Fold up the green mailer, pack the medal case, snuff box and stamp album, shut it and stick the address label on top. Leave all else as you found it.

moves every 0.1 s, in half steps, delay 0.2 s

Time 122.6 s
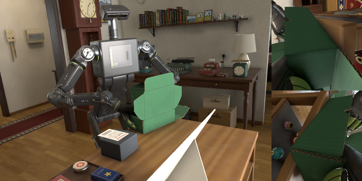C514 R498615516540566437581507559005t515532623i520552624m507552626r488551621l473551609e389580550 L542613548551555435578500562000t514461624i521449626m504449623r487449622l472452609e567587663

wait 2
R496516498
R496522498
R496528498
R496534498
R496538498m498490494r501496498
R494542498
hold
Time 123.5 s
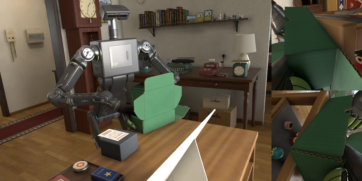C514 R498615516540566437581507559004t514532623i520551624m507551625r487551621l473551609e389580551 L542613548552555435578500562000t514461624i521449626m504449623r488449622l471453608e567587663

R496544498
hold
hold
Rt497493500
Rt496481499
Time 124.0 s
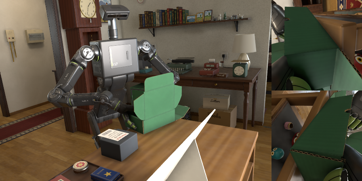C514 R498615516540567437581507559004t513532623i520551624m505551625r488551621l473551609e389580550 L542613548552555435578500562000t514461624i521449626m504449623r488449622l471453608e567587662

Rm500490495 Ll502500500
Rt499488499
R492540492t502495500
Rt505502501
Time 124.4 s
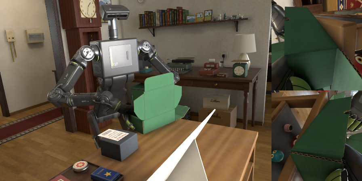C514 R499616517541568439580506560018t510515623i520548622m504548624r488548620l473551609e389580550 L542613548552555435578501562000t514461624i521449626m504449623r488449622l472452609e567587662

hold
hold
hold
hold
